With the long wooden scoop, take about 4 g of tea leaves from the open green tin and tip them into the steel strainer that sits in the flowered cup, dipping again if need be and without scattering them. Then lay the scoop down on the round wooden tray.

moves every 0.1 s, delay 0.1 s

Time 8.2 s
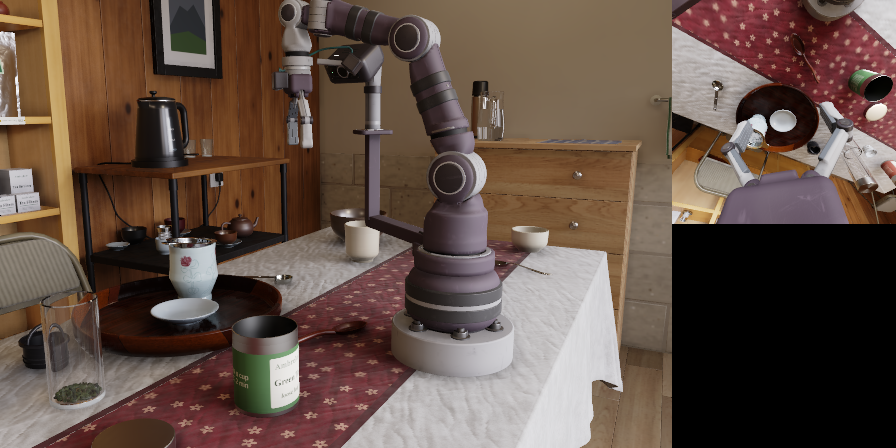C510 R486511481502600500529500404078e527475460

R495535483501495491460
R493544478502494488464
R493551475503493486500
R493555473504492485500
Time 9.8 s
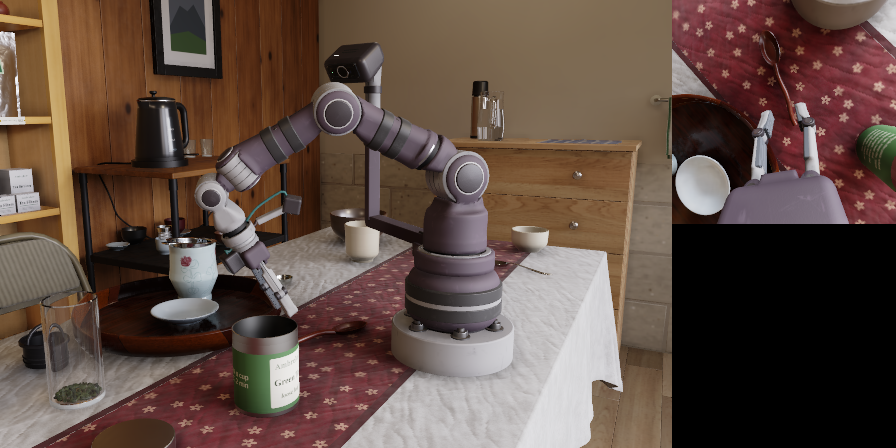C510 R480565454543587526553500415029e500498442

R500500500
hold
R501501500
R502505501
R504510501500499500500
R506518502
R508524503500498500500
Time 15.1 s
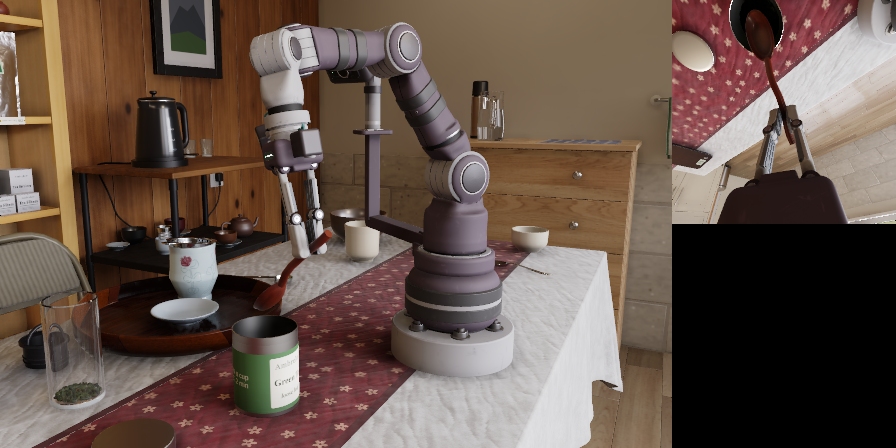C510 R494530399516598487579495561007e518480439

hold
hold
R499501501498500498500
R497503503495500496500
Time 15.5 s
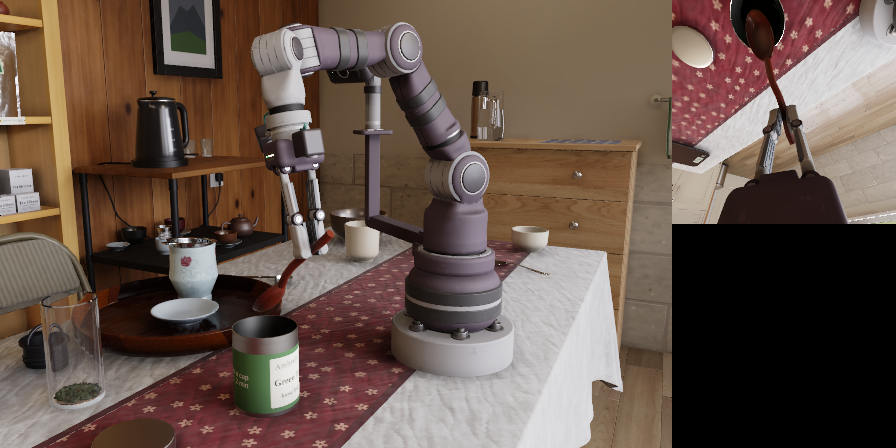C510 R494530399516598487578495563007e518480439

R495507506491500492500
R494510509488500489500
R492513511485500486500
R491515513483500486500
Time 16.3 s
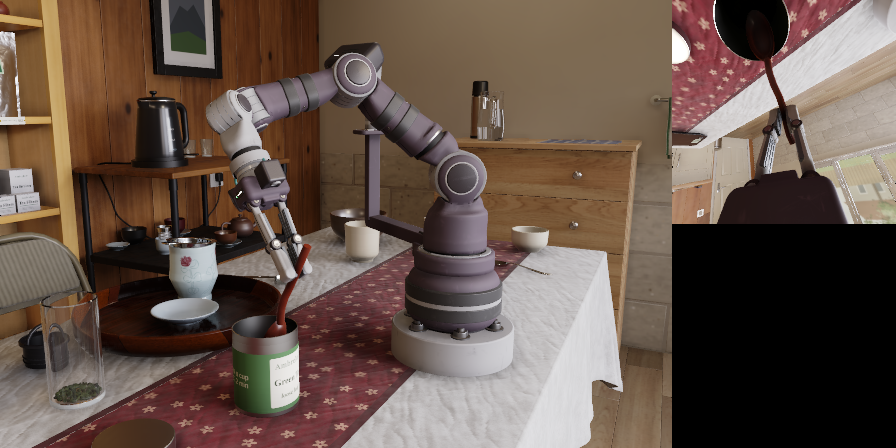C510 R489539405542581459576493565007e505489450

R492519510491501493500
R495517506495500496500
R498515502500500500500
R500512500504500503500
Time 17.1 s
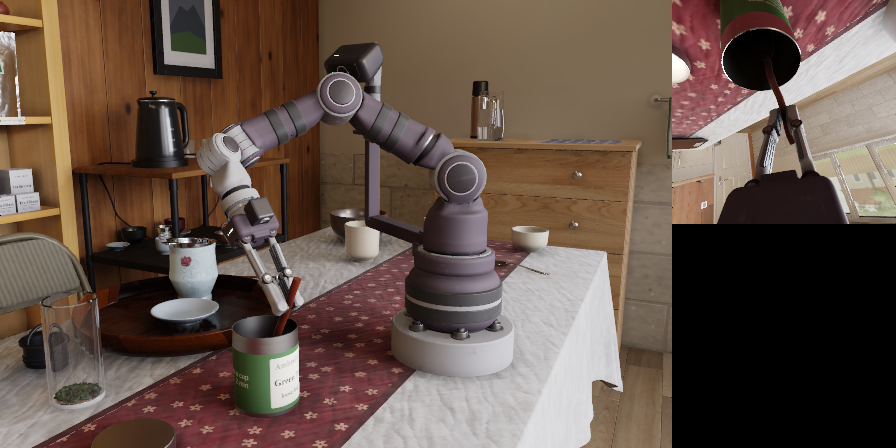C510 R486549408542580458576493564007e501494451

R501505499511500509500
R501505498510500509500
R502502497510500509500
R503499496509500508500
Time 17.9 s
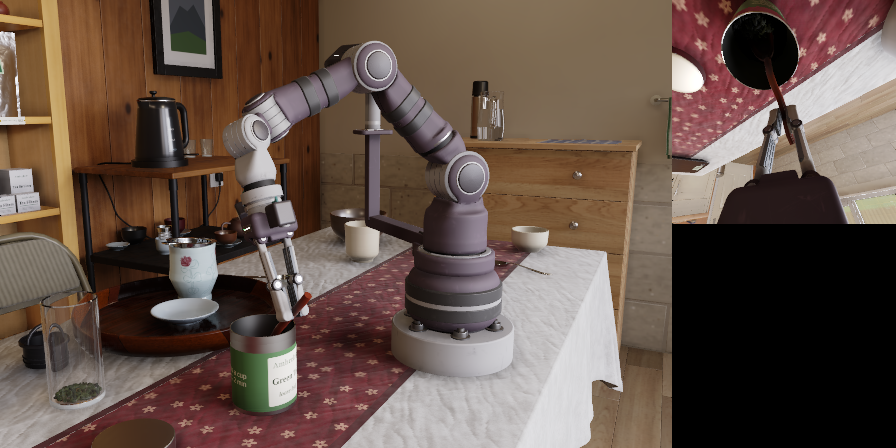C510 R489549405525594478577495563007e510485440

R511495492510495510500
R513497492512494511500
R515498493513492513500
R516499494514490514500
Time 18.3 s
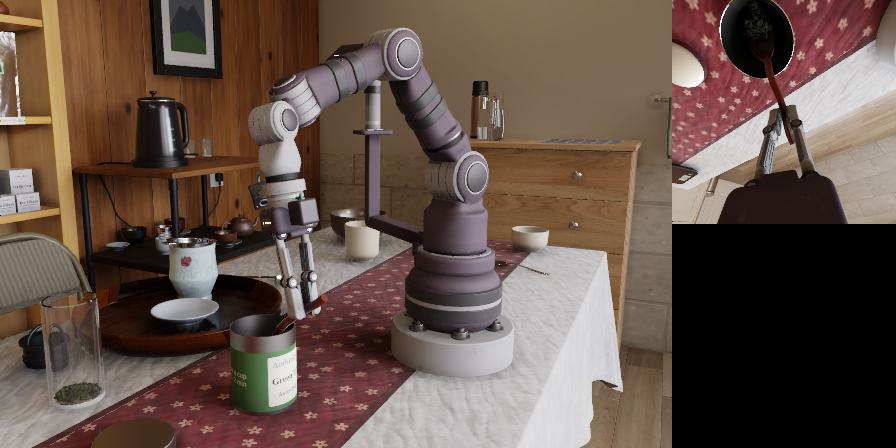C510 R492548403514599491574496567007e517482436

R516500496513489514500
R516501498512488515500
R516501501511487515500
R516502503511486516500
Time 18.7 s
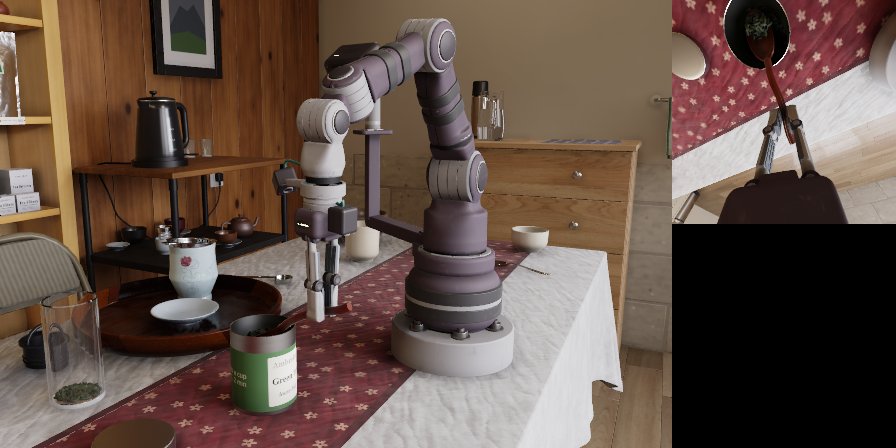C510 R498548402496600507565498576007e527480431

R515503504511486516500e520496498
R514503505510486516500e516497499
R512504507509486516500e512498500
R511504507508487515500e511499499
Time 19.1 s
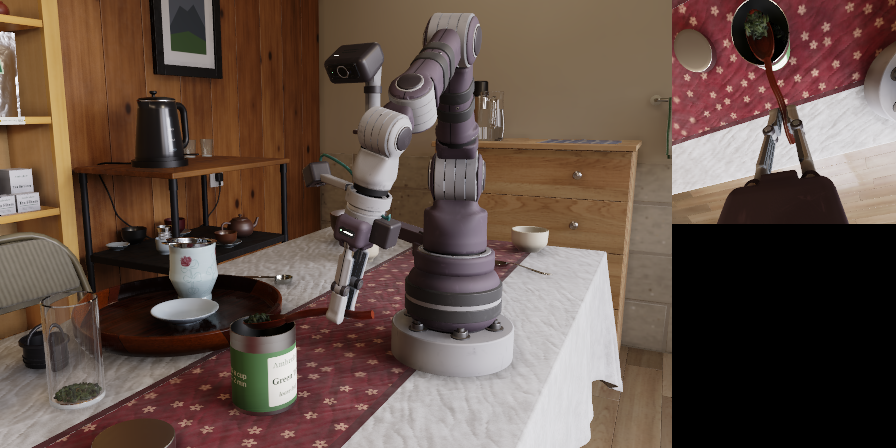C510 R503549403476596516552499585007e534478430

R508503507507490513500e508500498
R505502505505493510500e505501498
hold
hold
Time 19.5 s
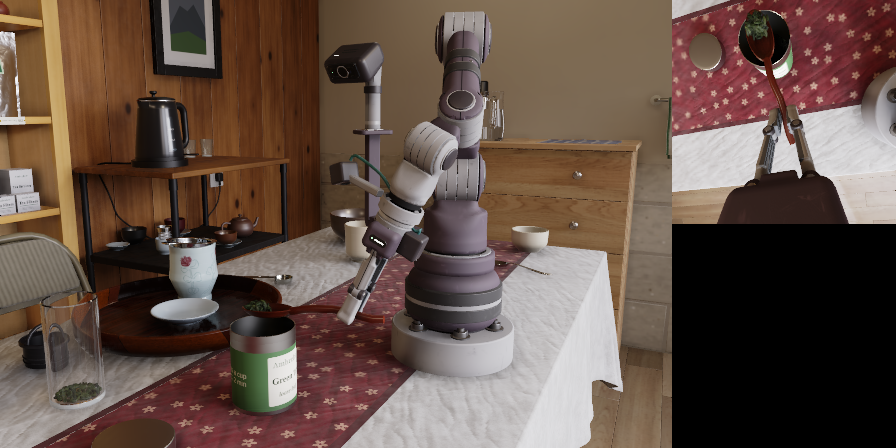C510 R506550405460590519542500591007e537478430

hold
hold
hold
hold
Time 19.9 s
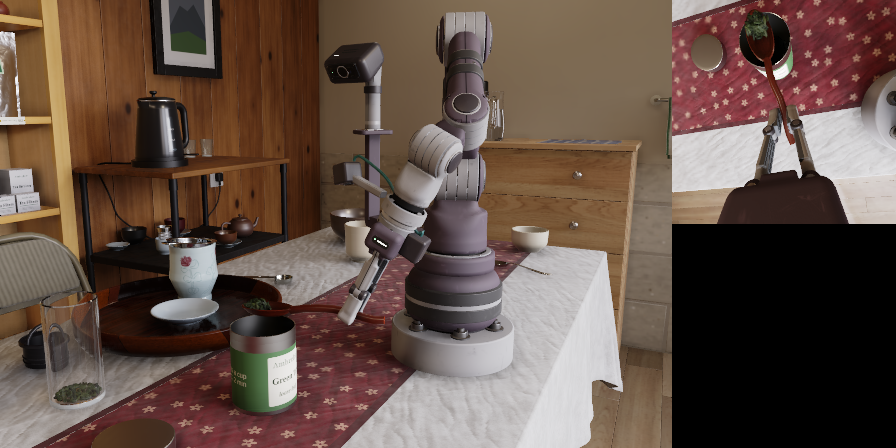C510 R506550405459589519541500591007e537478429

R499499502
R497498504500501500500
R495497507500502500500
R492495510500504500500
R489494515500505500500
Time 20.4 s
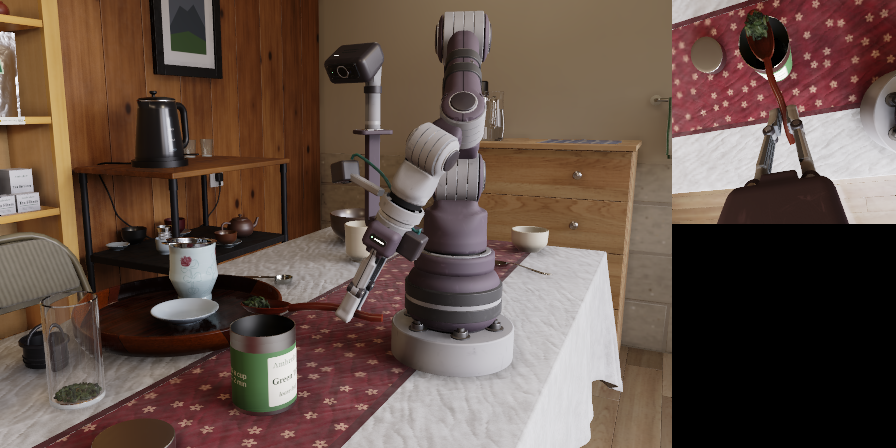C510 R505550407459589519542500591007e537478430

R485492519500507500500
R481492524501508500500
R478491527501510501500
R476491531500511501500
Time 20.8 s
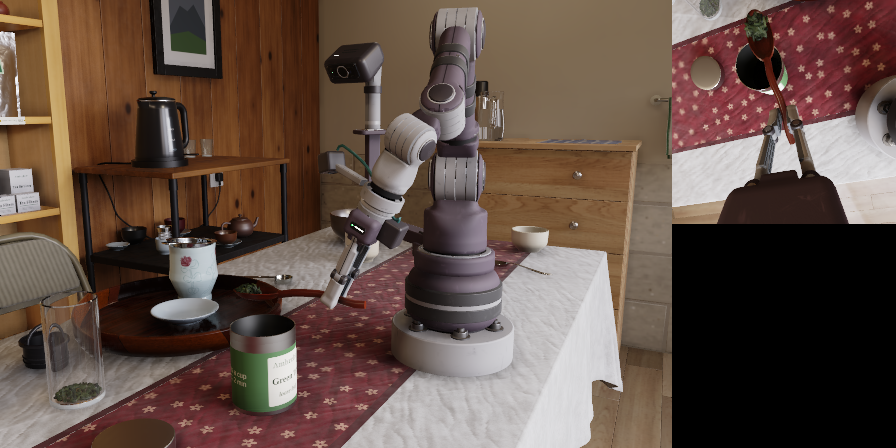C510 R500547412461589522549500587007e536476433

R474492534500512501500
R471493536500512500500
R470494537501513500500
R469496539501513500500
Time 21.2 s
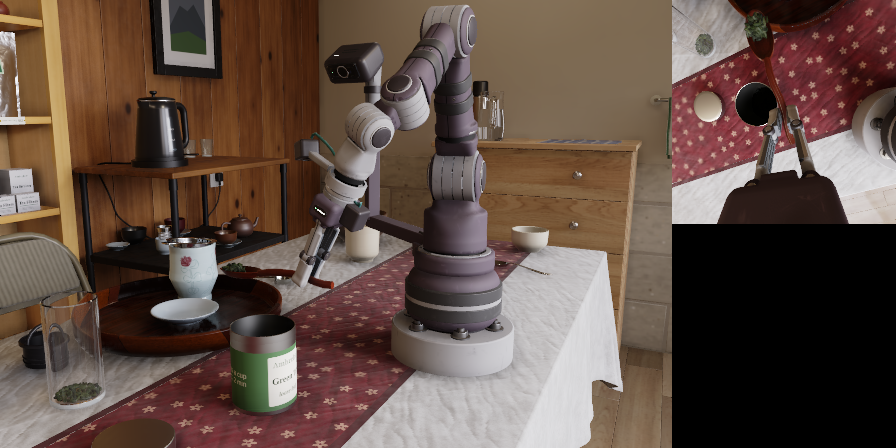C510 R491545423464589527560500580007e534475437

R468497539501513500500
R467498540500513501500
R467499540500513501500
R466499541500513501500
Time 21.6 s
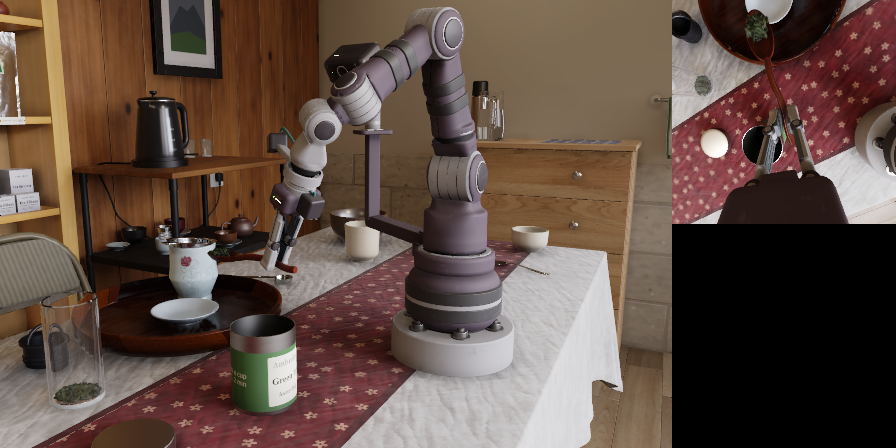C510 R480543436469589533572499570007e529476438

R466500541501513500500
R465500542501513500500
R465500542500513501500
R466500541500512501500
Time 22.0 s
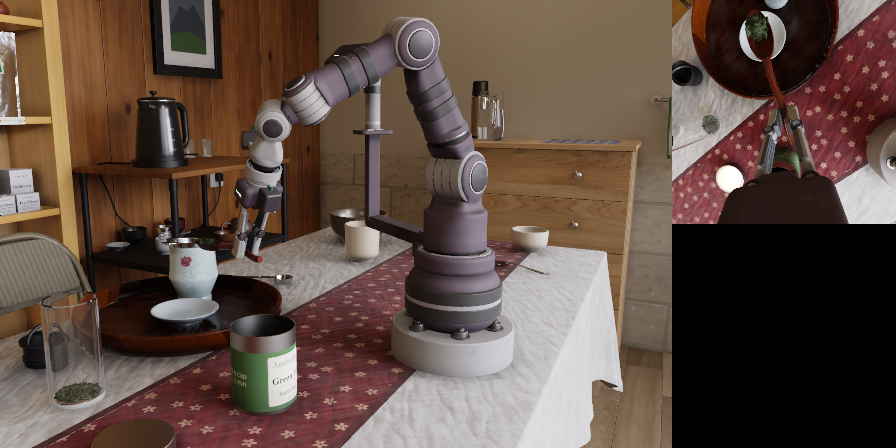C510 R468543450475589537582499558007e521479438

R467500540500512502500
R469500537500511502500
R471500535499511503500
R474500531499510503500
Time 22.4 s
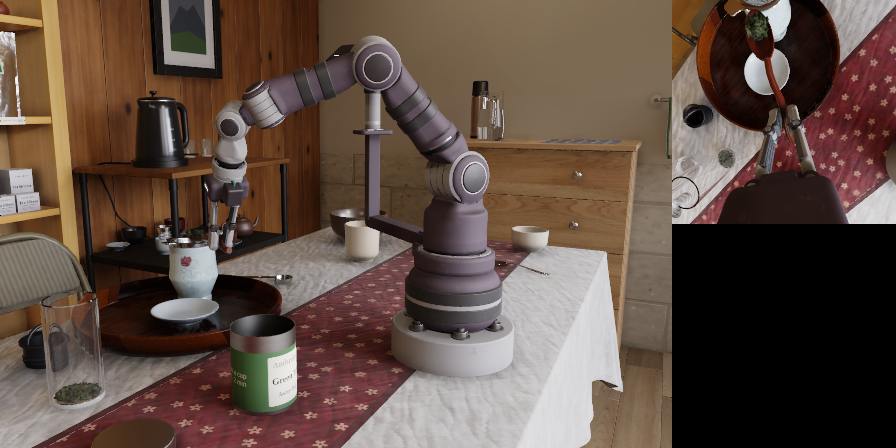C510 R457543463479589540589500545007e511485440

R477501528499508503500
R480501523499507503500
R484500518499505503500
R488500513499504503500
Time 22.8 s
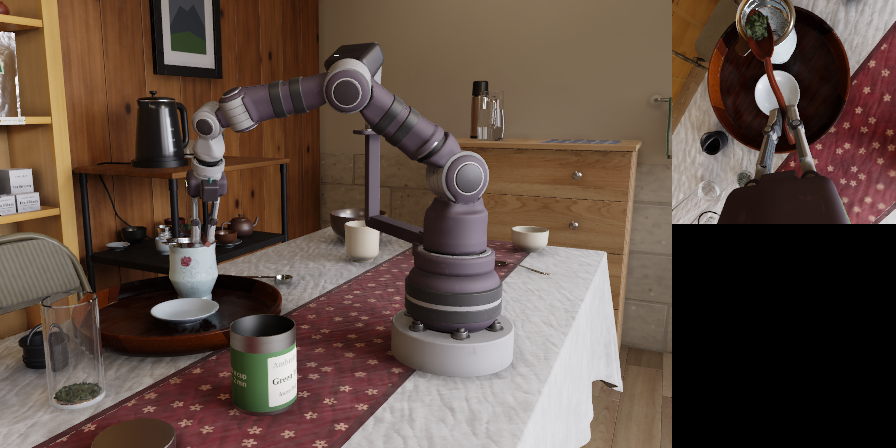C510 R449543473481589541593504536007e503491445

R492500509499503502500
R495500506
R498500503
hold
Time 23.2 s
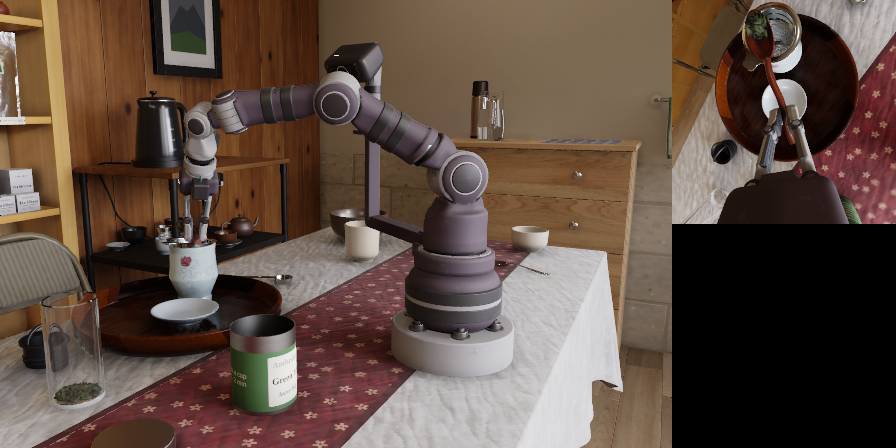C510 R445543477480589541595506532007e501494448

hold
R500500500499501503500
R499499500497502506500
R498499500493503512500
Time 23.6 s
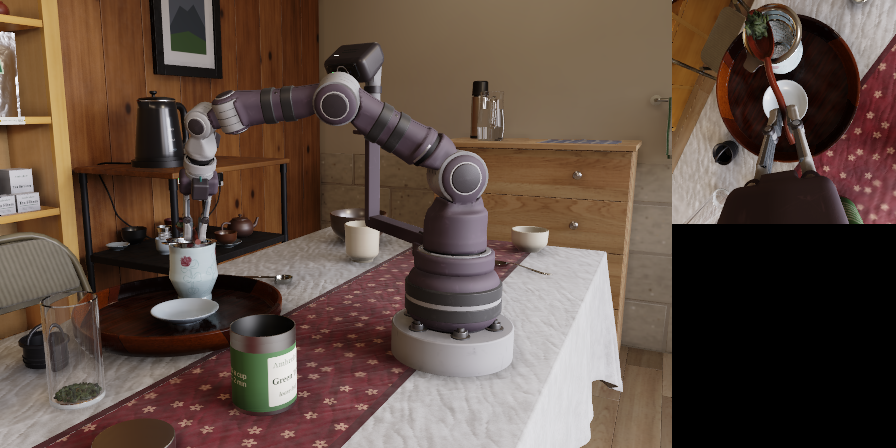C510 R445543477479589540595508531007e501494449

R498498500490504517500
R497497500487506522500
R497496500485507525500
R497495501483509527500
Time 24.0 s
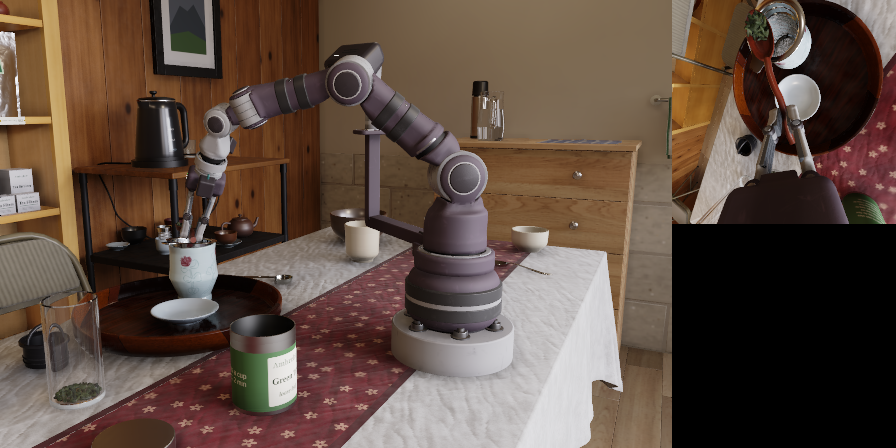C510 R444543477463588531592531523007e505488451

R497493501482510527500
R497491502481511526500
R496489504480511525500
R496487505478512524500
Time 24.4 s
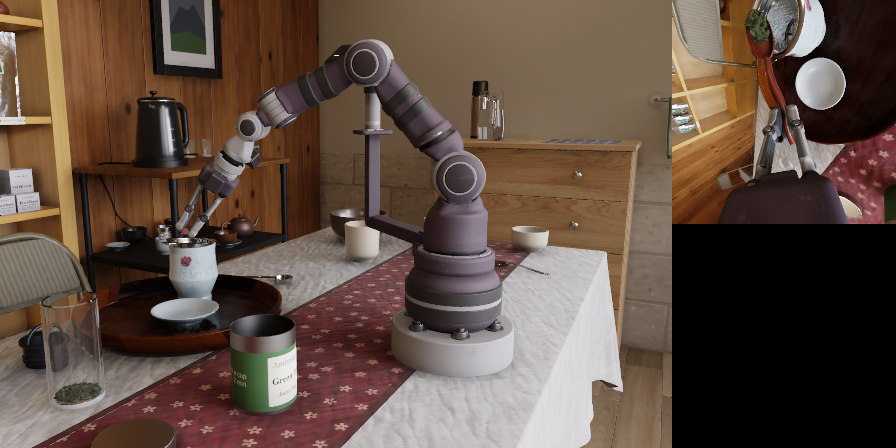C510 R443540478440578518580560503007e511483456

R497486506477513523500
R498485508477514522500
R498486509478514521500
R497486510478515520500e506499512
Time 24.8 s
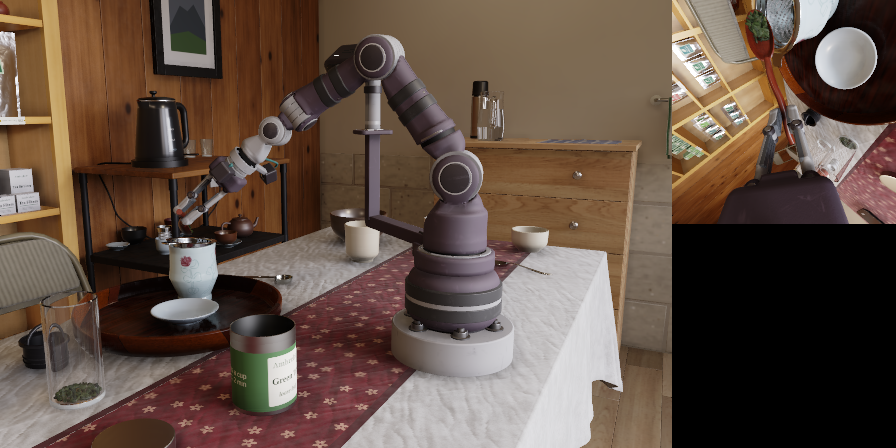C510 R442536480423563510559576473007e515480460

R497487511478517520500
R498487512478518520500
R498487512479519519500
R499488512480520519500
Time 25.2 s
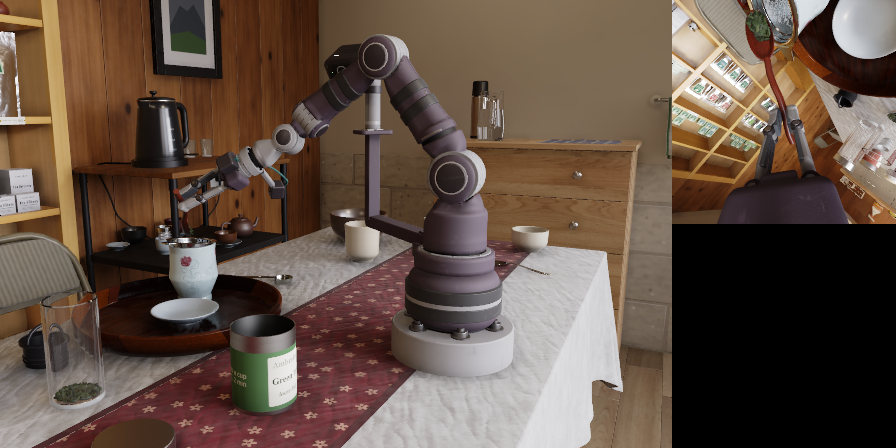C510 R441531484412547512533576444007e517480463

R499490512481521518500
R500491511482522518500
R500493510483523518500
R500494509485524518500
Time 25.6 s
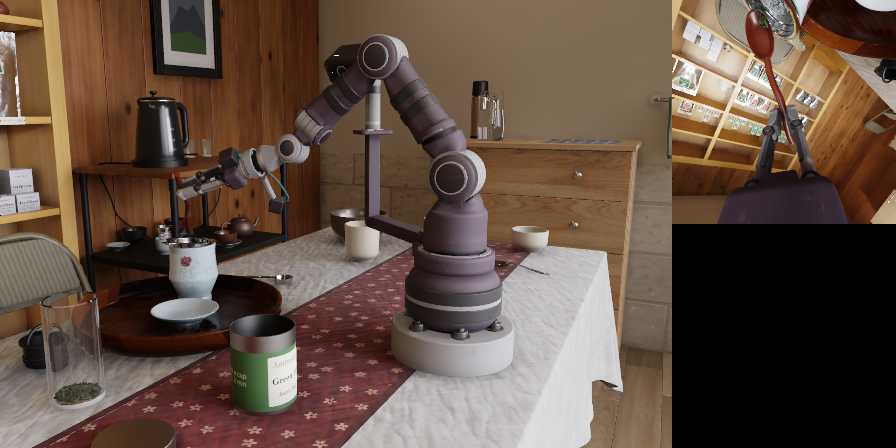C510 R441528488409532525501564423007e517480463

R500495508487524517500
R501495506489520515500
R502495505492516512500
R501496504495511508500
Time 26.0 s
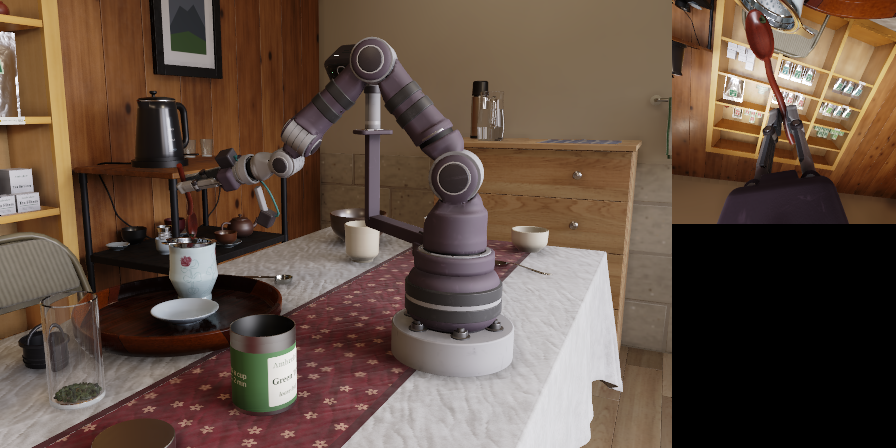C510 R441526490413521545470549418007e513482460

R501498502497507505500
hold
hold
R500500501
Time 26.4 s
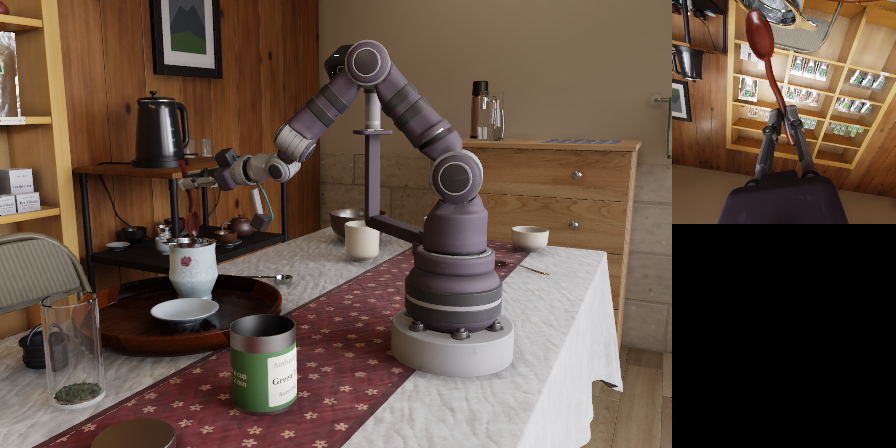C510 R441526491416517551460544419007e511483459

hold
hold
hold
hold
R499501498502496496500
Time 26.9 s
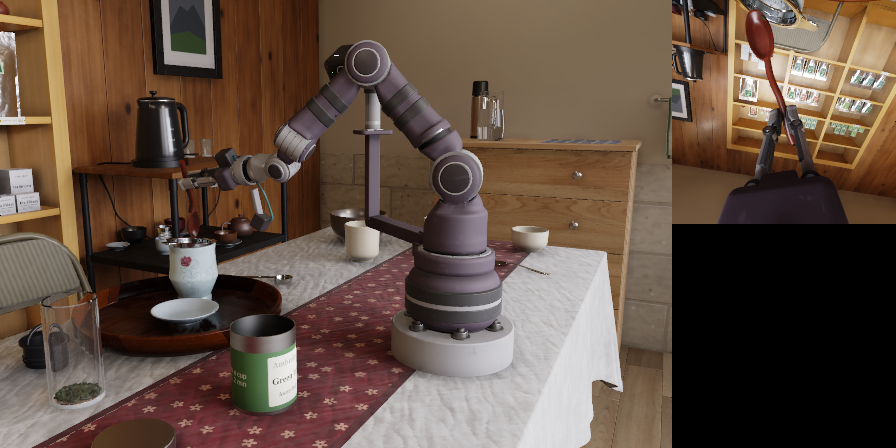C510 R441526491416517551460544419007e511483459

R499502496504490492500
R498503493507482486500
R498504490510474480500
R498504488513468476500
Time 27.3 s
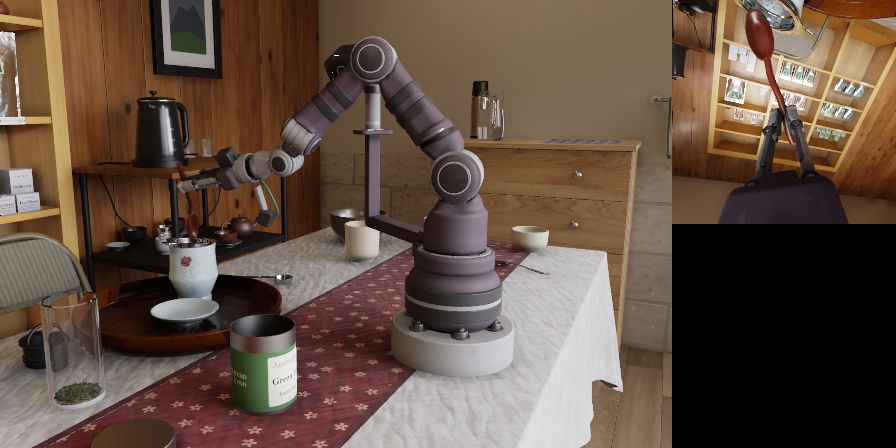C510 R441527490412525541476552418007e513482460

R498504487515465473500
R497505487516464470500
R497506488516465469500
R498508489516467468500
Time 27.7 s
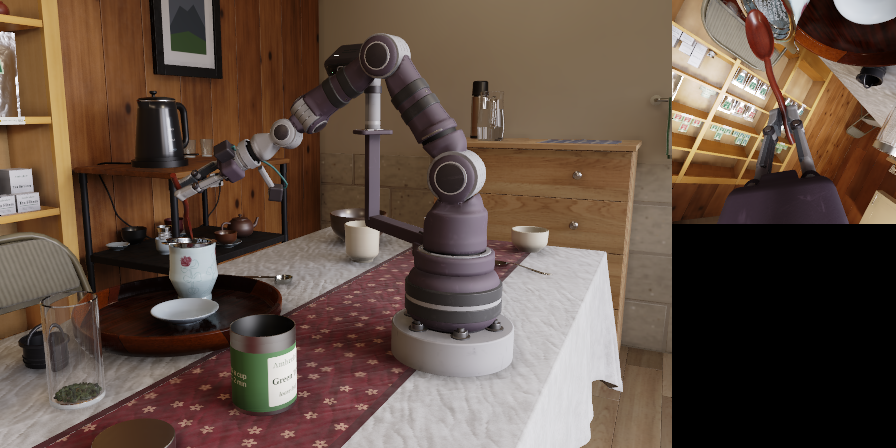C510 R440528486414549512526565428007e517480464

R499508490515471469500
R500507492512477474500
R501506495509484481500
R501504498505491489500
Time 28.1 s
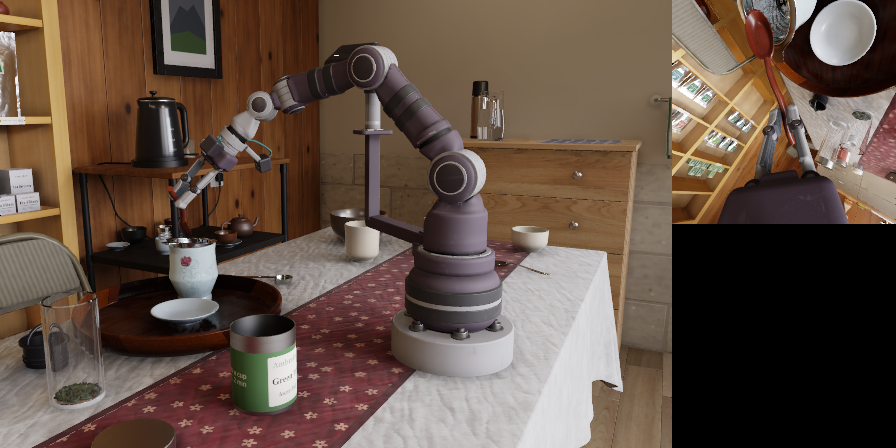C510 R439531483433574498567559455007e513483466

hold
hold
hold
hold
R500496500
